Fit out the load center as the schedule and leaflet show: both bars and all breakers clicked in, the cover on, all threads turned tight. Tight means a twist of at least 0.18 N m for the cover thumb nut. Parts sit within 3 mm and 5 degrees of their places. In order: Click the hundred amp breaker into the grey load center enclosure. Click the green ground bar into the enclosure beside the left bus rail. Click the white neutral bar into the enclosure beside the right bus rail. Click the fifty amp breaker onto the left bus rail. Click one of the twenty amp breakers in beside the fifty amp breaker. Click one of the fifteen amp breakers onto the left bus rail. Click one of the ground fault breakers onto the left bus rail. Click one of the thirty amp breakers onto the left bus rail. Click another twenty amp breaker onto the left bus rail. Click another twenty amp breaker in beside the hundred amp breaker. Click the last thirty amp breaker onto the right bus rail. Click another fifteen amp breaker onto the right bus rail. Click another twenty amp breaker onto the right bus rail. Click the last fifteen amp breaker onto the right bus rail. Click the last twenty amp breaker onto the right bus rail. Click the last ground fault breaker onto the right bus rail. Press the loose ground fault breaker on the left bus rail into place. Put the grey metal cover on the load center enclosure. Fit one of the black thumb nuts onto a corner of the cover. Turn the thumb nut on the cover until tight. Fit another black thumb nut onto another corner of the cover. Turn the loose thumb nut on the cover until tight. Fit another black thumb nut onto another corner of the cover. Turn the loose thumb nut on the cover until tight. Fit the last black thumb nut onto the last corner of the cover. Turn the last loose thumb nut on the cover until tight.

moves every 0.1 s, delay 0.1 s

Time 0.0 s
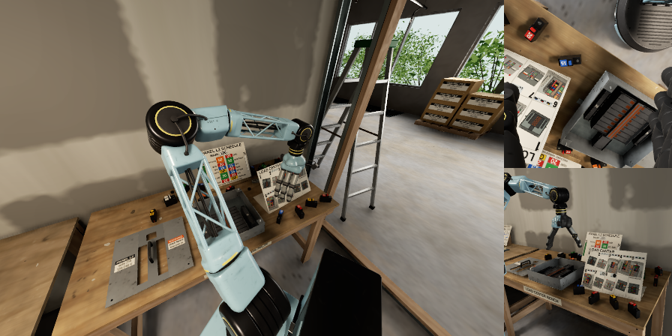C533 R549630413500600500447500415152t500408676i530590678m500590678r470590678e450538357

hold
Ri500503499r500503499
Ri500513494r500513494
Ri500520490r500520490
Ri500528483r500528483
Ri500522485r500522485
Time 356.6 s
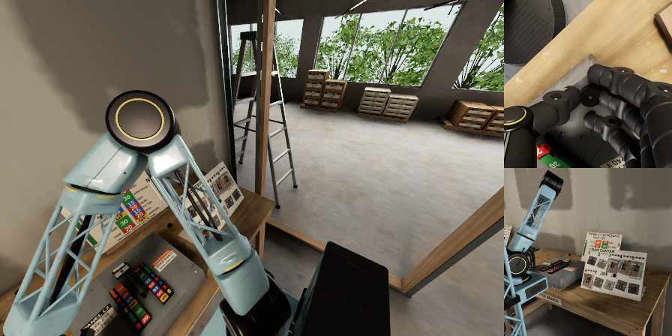C533 R401676267500600500402500479019t500481675i530508673m500523679r470506673e447528338

R497500501500554500500i500498500m500477492r500498500
R497501502500554501500e511483466
R497501500500555501500
R497501500501555500500e508487468
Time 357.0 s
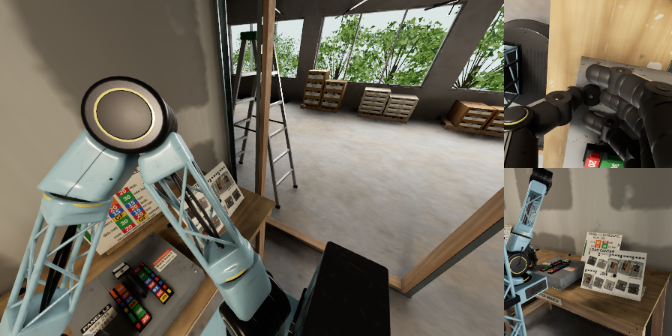C533 R401676267500600500413500550017t500483674i530506673m500524679r470504673e452520324

R499502503501555500500t500519492i500499500m500474491
R502502504501555500500t500515494m500473490r500499500e507490472
R503503504501553500500t500516493i500499500m500478493e507492475
R503504502501543500500t500515493i500498500m500479493r500498500e503495481
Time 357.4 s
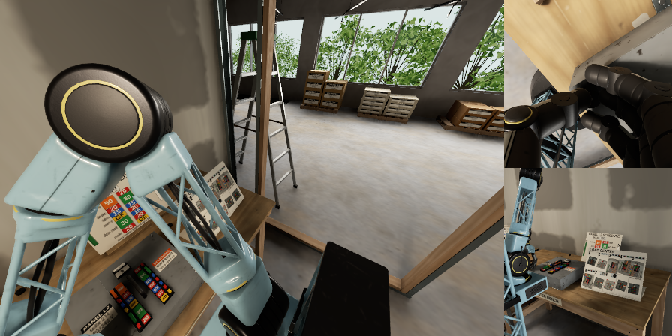C533 R400675266500600500473500596008t500491671i530505673m500522680r470503673e456515312

R502505501501532500500t500516492e501497486
R503505501500523499500e499499490
R505505501500517499500t500515493e498500493
R505505501500510499500
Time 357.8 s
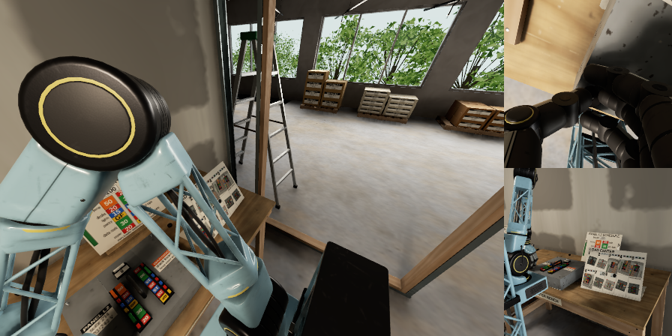C533 R399675267499600500521500598007t500492671i530503673m500522680r470501673e458513306

hold
R505506500t500516492i500498499m500477492r500499499
hold
Rt500512495i500499500m500483495r500499500
Rt500504498i500501500m500494498
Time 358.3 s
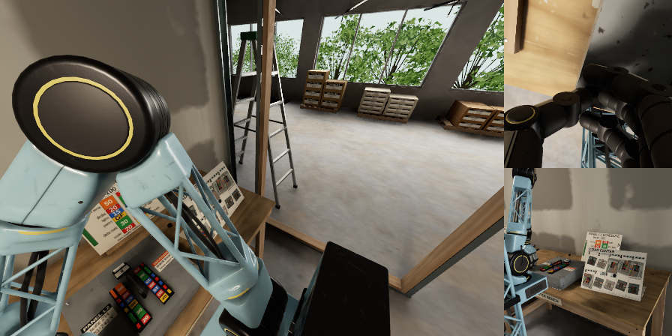C533 R399675267499600500530501596006t500493671i530502673m500522680r470501672e458513305

Rt500499500i500502501m500500501r500501501
Rm500501500r500502500
Rt500498500i500502500
R505505500i500502500m500500499r500503500
Rt500495501i500504500m500502499r500504500
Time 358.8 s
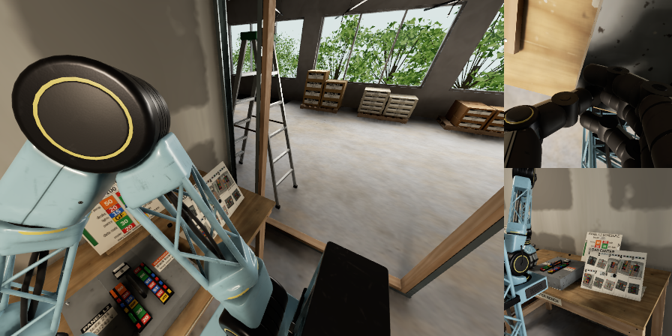C533 R399675267499600500530501595009t500492671i530504673m500525680r470502673e458513305

Rt500488503i500511502m500504499r500512502
Rt500479505i500517504m500507499r500518504
R503504500t500472506i500518504m500506499r500519504
Rt500470507i500513503m500502499r500514503
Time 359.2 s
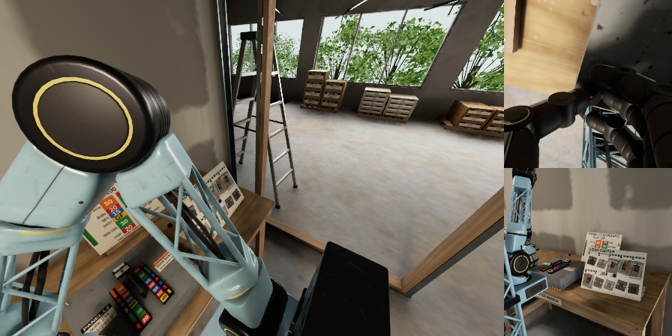C533 R400675267499600500530501595017t500488670i530513675m500529679r470512675e458513305

Rt500486503i500508502m500499500r500508502
Rt500500501i500504501m500497500r500504501
Rt500506499i500502500m500496500
R500500500500499500500t500506499m500497500r500502500
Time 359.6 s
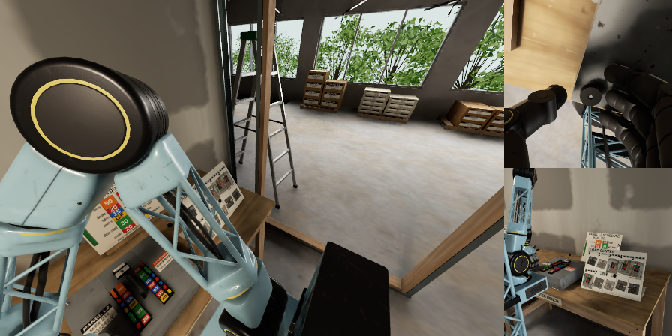C533 R400676267500600500530500595043t500464677i530526678m500530678r470526678e457513305

hold
Rt500502500r500501500
hold
hold
R500498500t500499500i500501500m500501500r500501500
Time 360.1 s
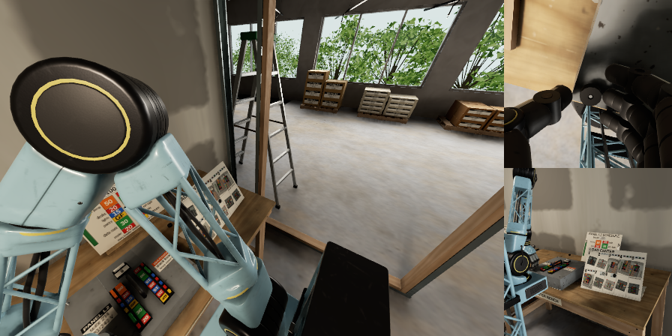C533 R400676267500600500529500596034t500470676i530527678m500528678r470528678e457513306

R500494501t500499500
R499483507500499500500i500501500
R499475515500498500500
R497477532500495500500e531489496
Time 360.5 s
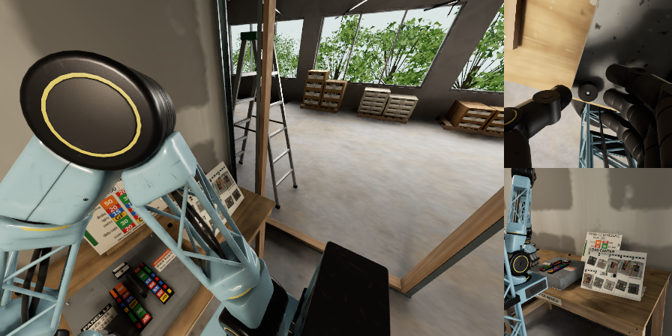C533 R400672269500600500528500596036t500469676i530528678m500528678r470528678e461512306

R494485547500491500500e525492495
R492489557500488500500
R492489560500486500500
R492489562501485500500
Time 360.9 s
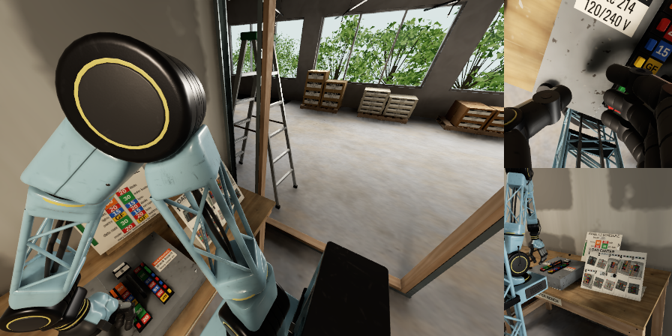C533 R398665288499600499515501599036t500469676i530528678m500528678r470528678e472509305

R491490563501483499500
R491492565501482499500
R491493567501481500500
R492497567501480500500
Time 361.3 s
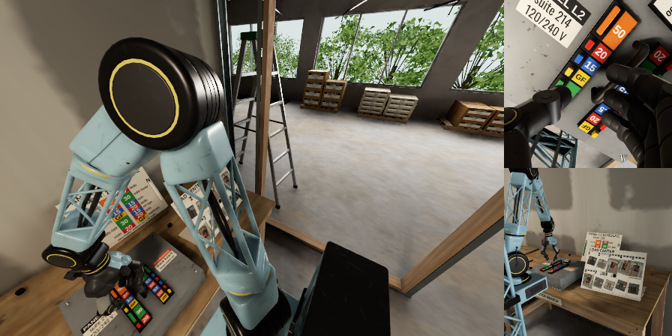C533 R394661314500600499491501600036t500469676i530528678m500528678r470528678e475509312

R492500566501479500500e499510537
R491504567501479500500
R491506567501479500500
R490510565501480500500
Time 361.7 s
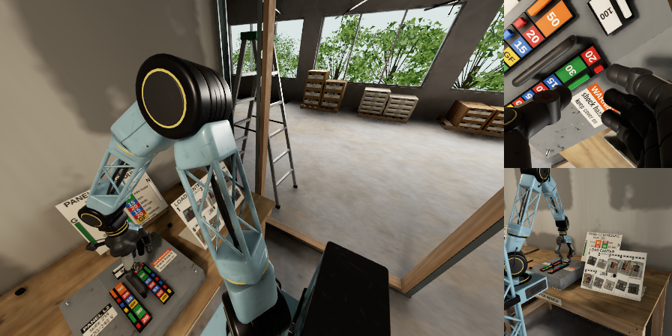C533 R391661342500600500462500593036t500469676i530528678m500528678r470529678e475513327

R490513565501480500500
R491516565500480500500
R492518564500481501500e497527549
R491520563501482501500e498530548
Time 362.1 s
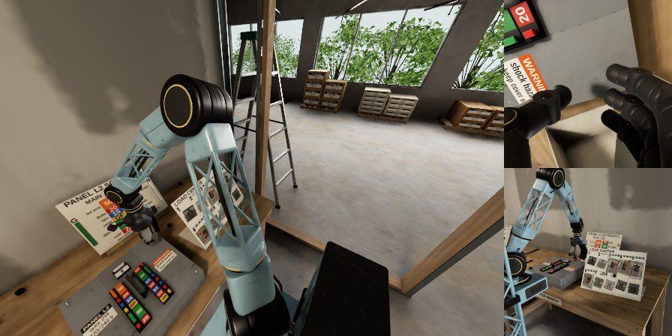C533 R387667369501600499437501578036t500469676i530528678m500528678r470529678e473521346

R490521563501483501500e497532545
R491522562501484500500e496533543
R491523561501486500500
R493526549501488501500
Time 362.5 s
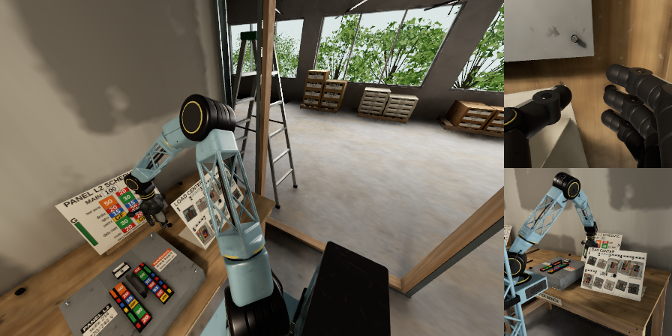C533 R384675395501600499421501561036t500469676i530528678m500528678r470529678e472535365

R494528531501492501500
R497522513
R498511503
hold
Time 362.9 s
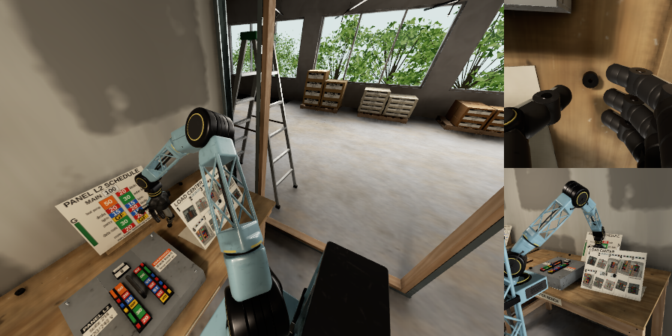C533 R382685406500600499415501553036t500469676i530528678m500528678r470529678e470546376

R500499499
R500499499501499500500
hold
hold
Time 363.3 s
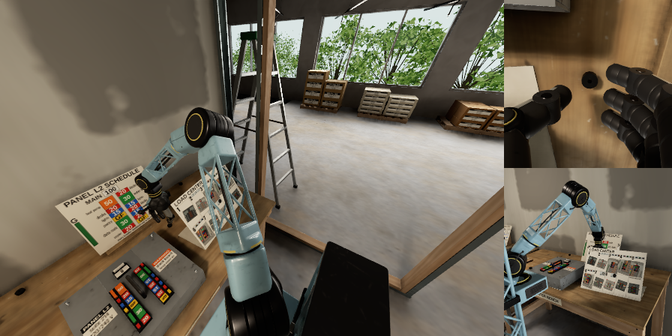C533 R382685406500600500415500552036t500469676i530528678m500528678r470529678e469546376

R500513502
R500526505
R500533505e492519514
R500529502
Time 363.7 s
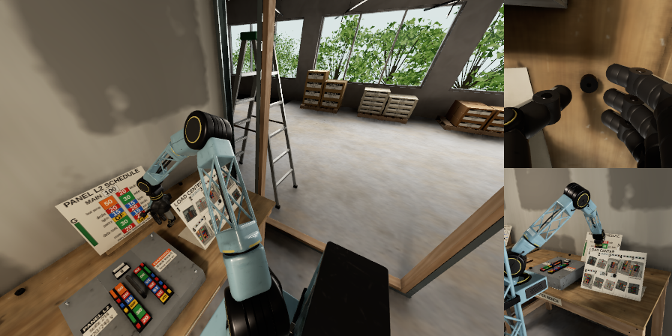C533 R382692407500600500415500552036t500469676i530528678m500528678r470529678e467548378

R501521501
R500514500
R500507500
hold
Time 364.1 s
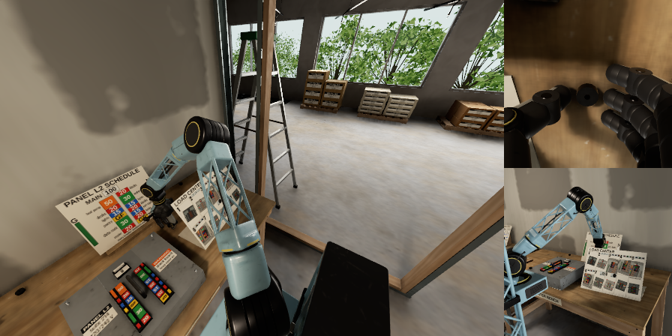C533 R382699408500600500415500552036t500469676i530528678m500528678r470528678e465553381

hold
R501502499t500503500i500497500m500497500r500497500
R501500499t500507500i500493500m500493500r500493500
R501499499t500510500i500490500m500489500r500490500
Rt500504499i500498500m500498500r500498500
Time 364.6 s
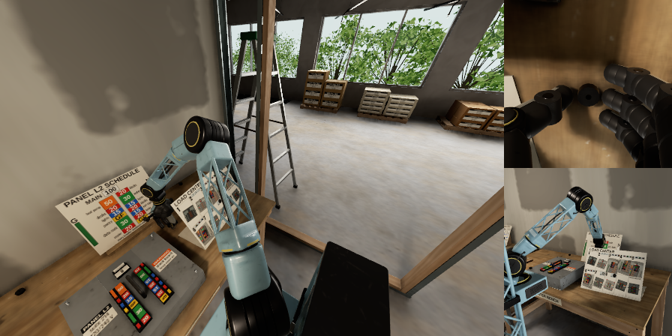C533 R382699408500600500415500552029t500472676i530524678m500525678r470524678e465553381

Rt500513496i500494498m500494498r500494498
Rt500519492i500491497m500490496r500491497
Rt500521491i500489496m500487495r500489496
Rt500517493i500491497m500484495r500491497
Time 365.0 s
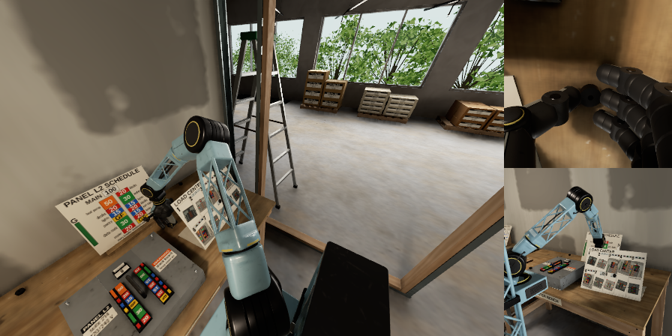C533 R382699408500600500415500552019t500482673i530516676m500524678r470516676e465553381

R500498499t500513496m500480494
R499486497500498500500i500497500m500478493r500497500
R497471493500494500500m500477492
R491460480500482500500i500498500m500476492r500498500e512482489
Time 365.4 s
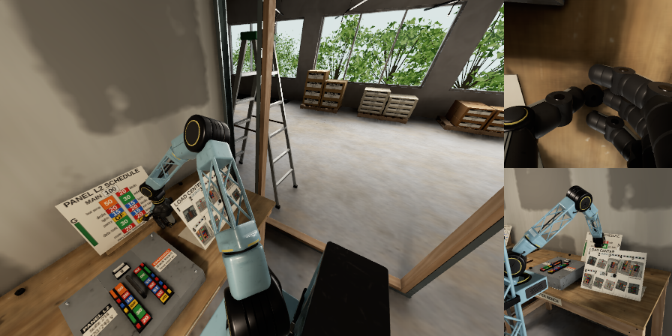C533 R382696407500600500414500551018t500485673i530509674m500526679r470509674e465552380

R485458465500469500500e511484489
R480462456500459500500t500509497i500500501m500482495r500500501e507487490
R478466452500454499500t500508497i500502501m500483495r500502501e502492493
R478472452499453499500t500506498i500503501m500484495
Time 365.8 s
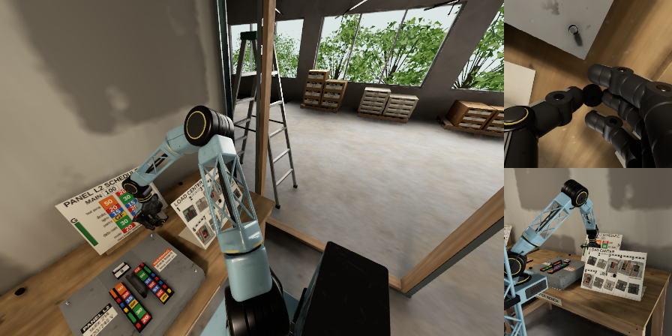C533 R375679393499600501400499507018t500484674i530508675m500525679r470508675e470544375

R479476454499453499500t500505499i500503501m500485496r500503501
R480480455499453500500t500503499i500503501r500503501
R480482456499453500500t500503499e494507504
R480484456499453500500t500503499i500502501m500487496r500502501e491511507
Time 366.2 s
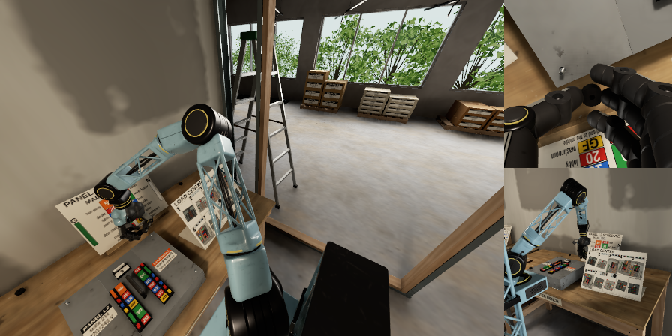C533 R367669374500600501418500443019t500482675i530511676m500524679r470511676e469543374

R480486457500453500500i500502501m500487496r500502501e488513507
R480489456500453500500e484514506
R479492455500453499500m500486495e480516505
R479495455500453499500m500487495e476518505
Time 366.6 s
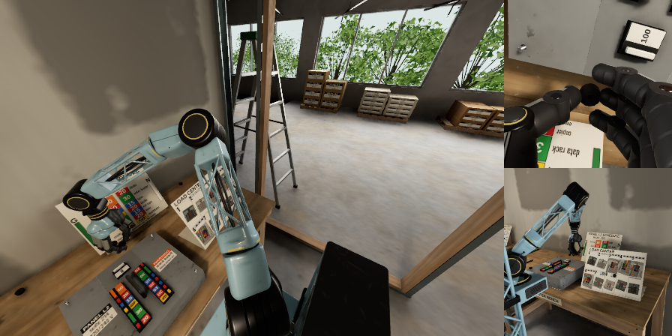C533 R359664356500600501471500404019t500480676i530513676m500523679r470513676e464548376

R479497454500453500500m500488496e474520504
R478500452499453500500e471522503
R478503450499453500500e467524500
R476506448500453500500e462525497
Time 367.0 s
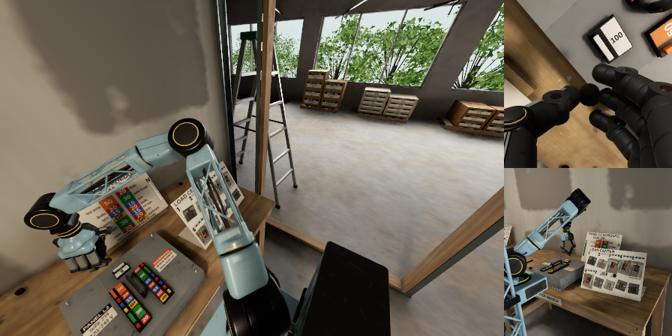C533 R350663336500600500538500407019t500480676i530513677m500522679r470513677e453556378

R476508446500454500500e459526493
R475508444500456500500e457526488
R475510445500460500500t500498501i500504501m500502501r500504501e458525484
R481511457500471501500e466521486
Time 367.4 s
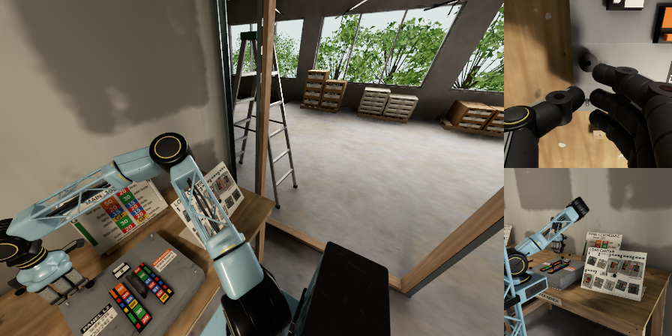C533 R340666314500600500586500449004t500484674i530513677m500512676r470513677e437566375

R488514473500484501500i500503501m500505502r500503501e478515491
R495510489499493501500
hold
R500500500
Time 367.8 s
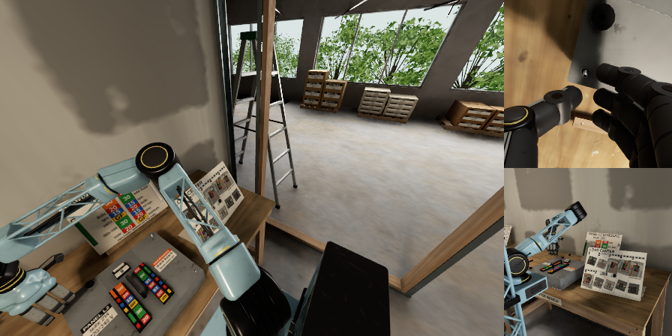C533 R335671304500600500595500469012t500481676i530517678m500517678r470517678e426573370

R501500501500501500500
R501500501t500498500i500502500m500502500r500502500
R504497507500507500500t500494500i500506500m500506500r500506500
R507494514500516500500t500491500i500509500m500509500r500509500
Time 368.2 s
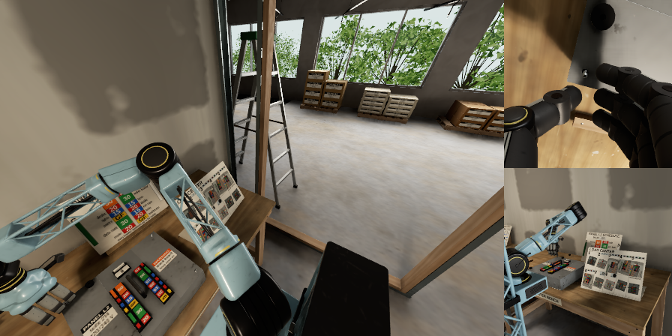C533 R336671304500600500595500468014t500480676i530517678m500518678r470517678e426573371

R509493518500529500500t500490500i500510500m500510500r500510500
R508493517500540500500e515480499
R507494515500546500500e514478496
R507494514500547500500e513477493
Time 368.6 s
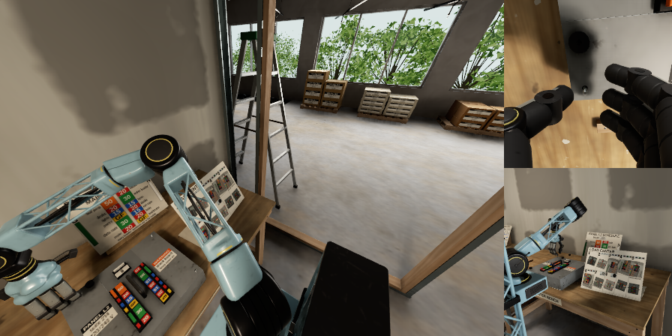C533 R339668311500600500571500430034t500471676i530527678m500528678r470527678e432567371

R506495513500547500500e512477490
R506495513500547500500e512477489
R506495514500547500500e511477489
R506494513500547500500e511477488
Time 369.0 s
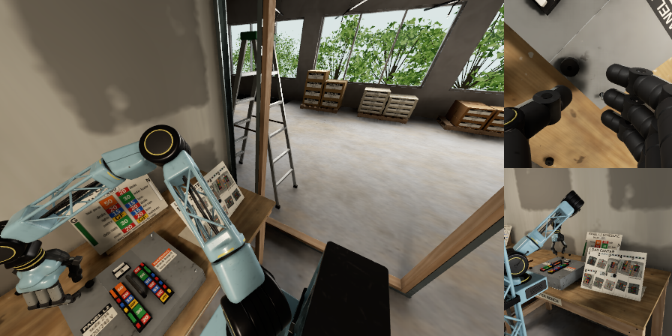C533 R341666317500600500512500401035t500469676i530528678m500528678r470528678e437557367

R507494513500547500500e511478487
R508494514500545500500
R507494514500538500500
R506495512500528500500
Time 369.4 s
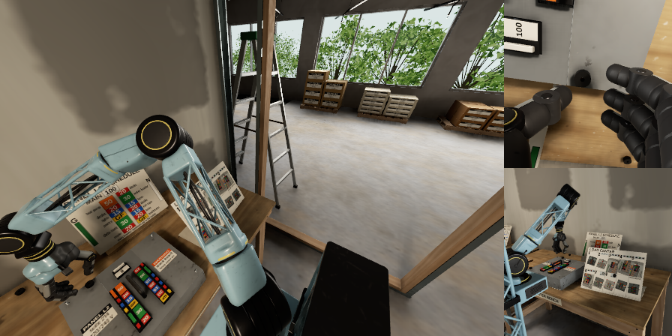C533 R344664322500600500449500414036t500469676i530528678m500528678r470528678e442548362

R503497507500516500500
hold
hold
hold
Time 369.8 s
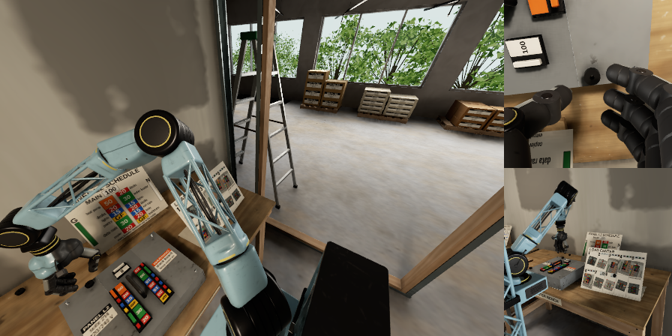C533 R345663325500600500433500426036t500469676i530528678m500528678r470528678e444543359

R499513498
R498526497e487514506
R497532497e485517507
R498528498e488514505
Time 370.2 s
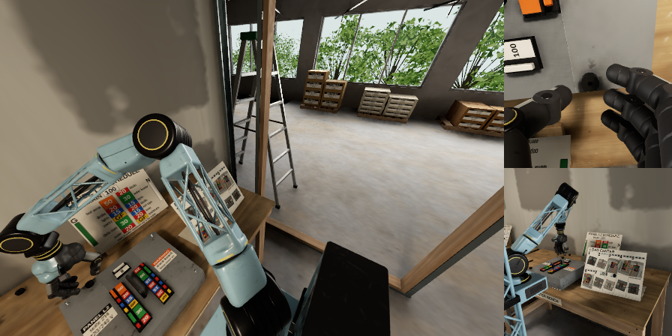C533 R345670324500600500433500426036t500469676i530528678m500528678r470528678e442546360

R500521498e492509502
R501515499e495506502
R501507501e498503501
Re499501501
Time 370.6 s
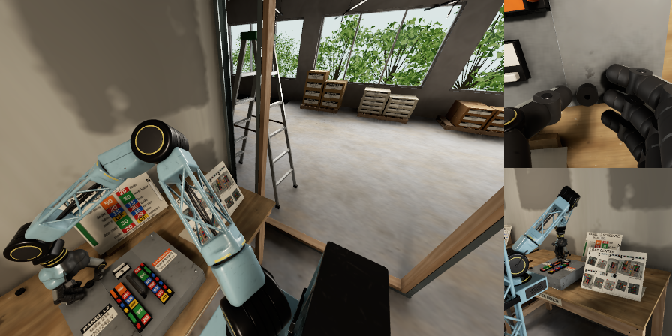C533 R344677323500600500433500426035t500470676i530528678m500528678r470528678e437551361

R500504500i500500501m500500501
hold
Rt500501501r500499501
R501502501t500505500i500497500m500496500r500496500
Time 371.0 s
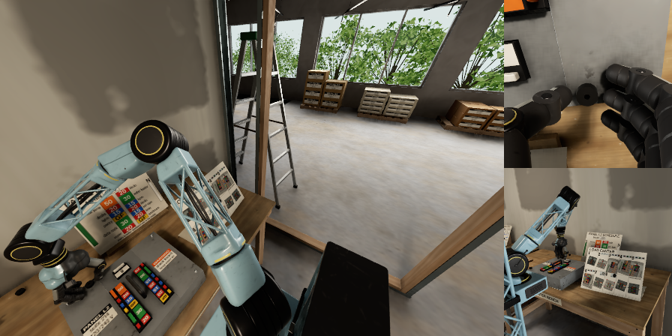C533 R344677323500600500433500426035t500469676i530528678m500528678r470528678e437551362

R502500501t500508500i500493500m500493500r500492500
R502500501t500511500i500490500m500489500r500490500
Rt500505500i500495500m500495500r500495500
Rt500505500i500495500m500495500r500495500
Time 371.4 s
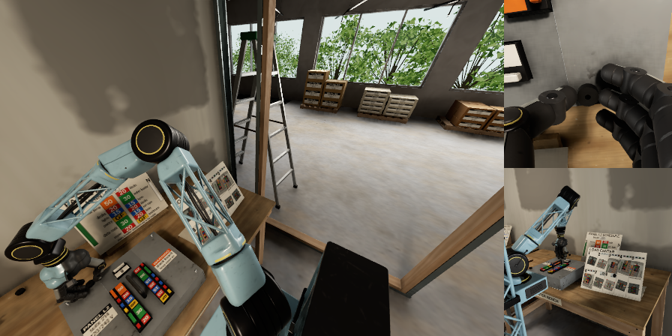C533 R345677324500600500433500426021t500476676i530521678m500521678r470520678e438550362

Rt500504498i500499499m500497499r500499499
Rt500512495i500495498m500493497r500495498
Rt500520491i500491496m500488495r500491496
R500498499499499500500t500521491i500491497m500487495r500491497
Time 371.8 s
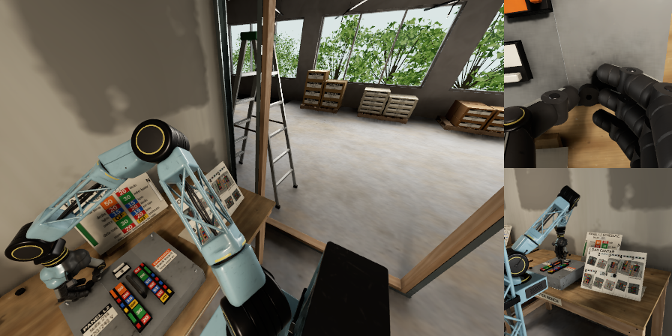C533 R345677324500600500433500426019t500479675i530517677m500522678r470517677e438550362

R498489495499494500500i500493498m500484495r500493498
R495480491500487500500t500514494m500480493
R493481487501472500500t500512496i500498500m500476493r500498500
R492489484500458500500t500510496m500476492
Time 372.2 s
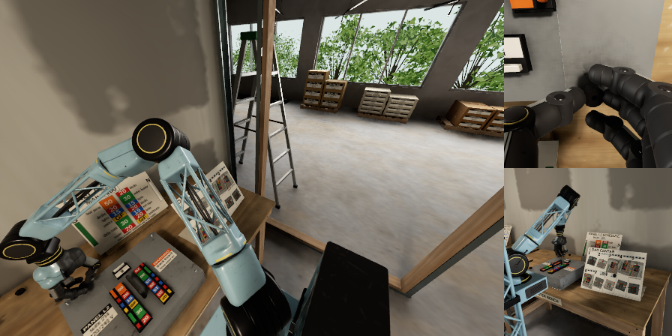C533 R343672321500600500443500418018t500485673i530509674m500526679r470508674e439550362

R492496485500451499500t500509497i500500501m500478493r500500501e492521513
R493497486500451500500t500509497i500501501m500483495r500501501e491524515
R494497486500451500500t500507498i500502501m500484495r500502501e491523513
R494498487500452500500t500504499i500504501m500486496r500503501e490521511
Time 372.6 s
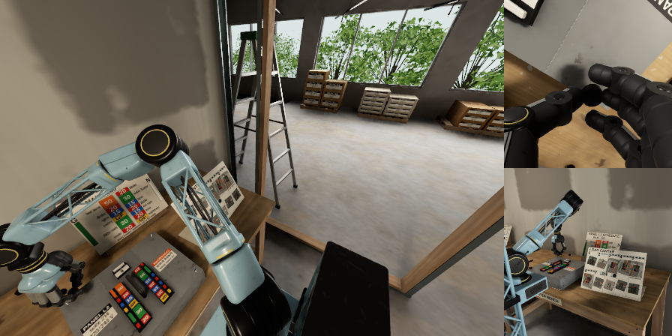C533 R341669315500600500508500400018t500484674i530509675m500525679r470508675e436556366

R494499486500452500500t500503499i500504501r500504501e489521509
R493498486500452500500t500501500i500504502m500488497r500504502e489521507
R493498485500452500500i500503501e488521505
R492498484500453500500m500487496r500502501e487521504
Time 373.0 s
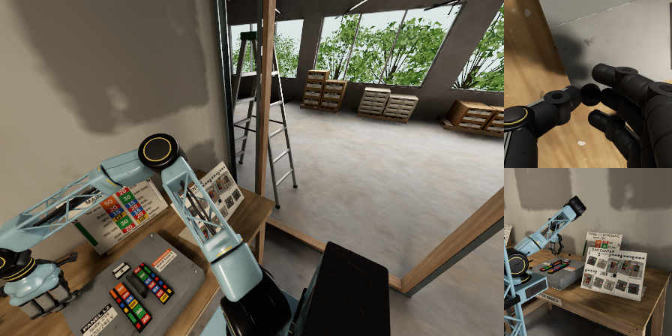C533 R338668309500600500569500428019t500481676i530513677m500523679r470512677e432565370

R493503486500463500500m500490497e487519502
R495509490500476500500t500504499i500501500m500491497r500502500
R498509495500488500500t500504499
Rm500490497
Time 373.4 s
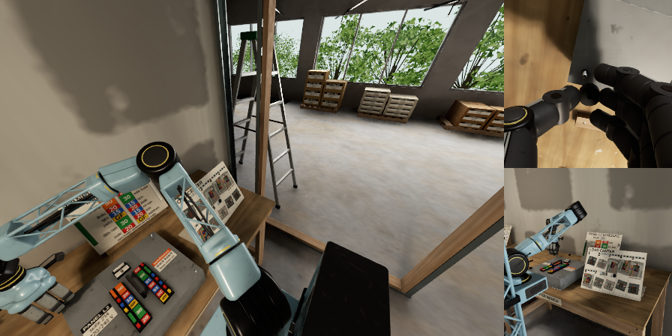C533 R335670304500600500594500467019t500479676i530515677m500522679r470514677e427573371

hold
hold
R500501506
R500502511
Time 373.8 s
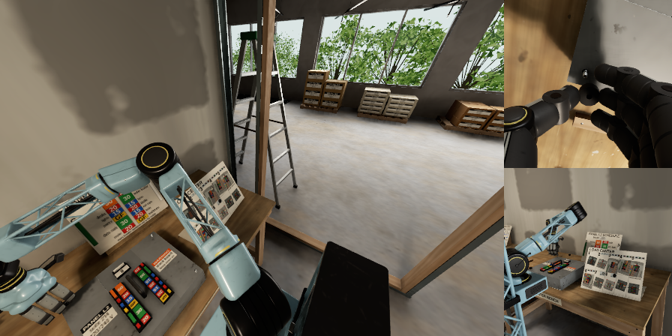C533 R335671304500600500595500469019t500479676i530515677m500522679r470515677e426573371

R500504512
R500505507
R500507502
R500507500
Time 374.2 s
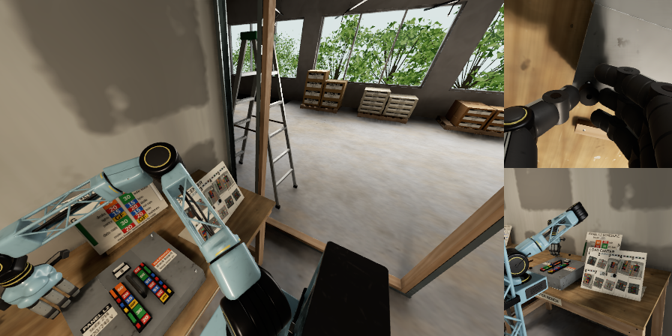C533 R335672308500600500595500468019t500479676i530515677m500522679r470515677e427574372

R500505500
hold
hold
hold
R500502500
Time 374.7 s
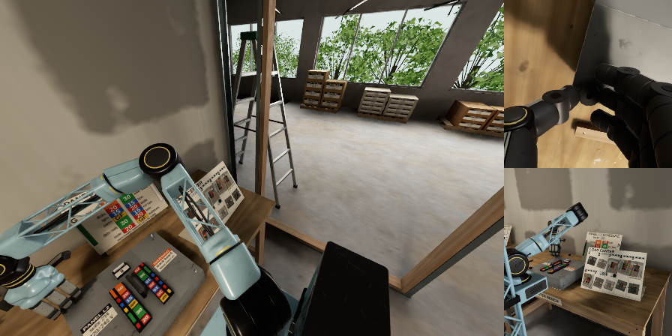C533 R335674308500600500595500468019t500479676i530515677m500522679r470515677e427575372

R500504500500503500500
R500505500500515500500e499499499
R500503500500528500500e500493496
R501501500500538500500
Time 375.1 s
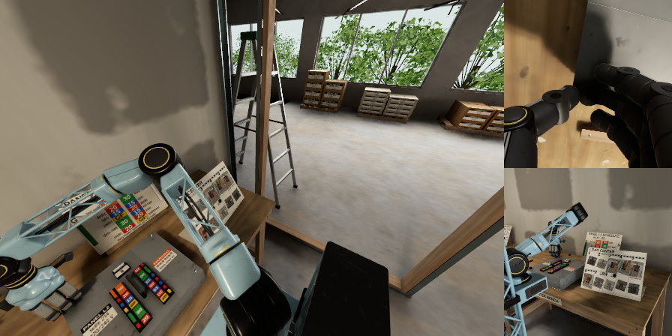C533 R335676308500600500590500456019t500479676i530515677m500522679r470515677e427575372

R500501500500543500500e501483489
R500501500500545500500t500506498m500491497r500499500
R500501501500546500500e501483488
R501501500500547500500t500507498
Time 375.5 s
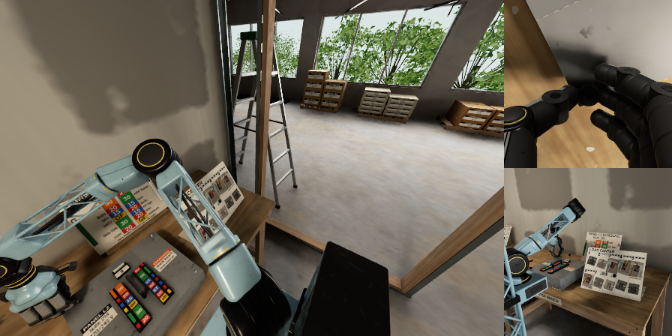C533 R335676308500600500548500412019t500478677i530515677m500521679r470515677e427569368

R500501500500547500500e501483486
R500501500500547500500
R501501500500547500500e500484485
R501501500500547500500
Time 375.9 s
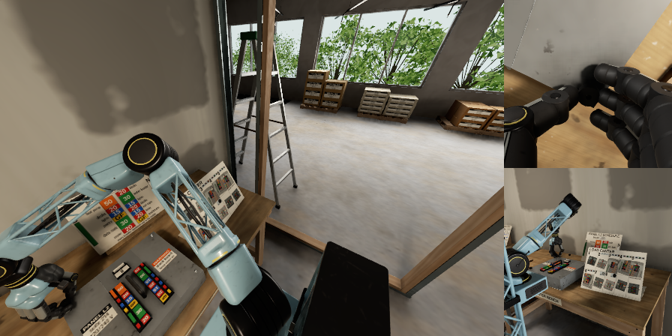C533 R335676309500600500483500401019t500478677i530515677m500521678r470514677e427561362

R500501500500547500500
R500501499500547500500e500483481
R500501499500548500500
R500501500500548500500e500485480
